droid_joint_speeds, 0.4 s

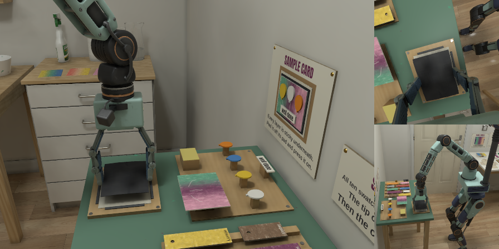R joints -5 47 17 101 -26 37 -53, 508 147 34, 0 -4 -100, -100 -3 0, 95. Torso joints 391. Camera 564 -470 428, 12 90 -41, 99 -13 1

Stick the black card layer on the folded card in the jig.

[0.00, 0.00, 0.00, 0.02, 0.00, -0.02, 0.00, 0.31, 0.000]
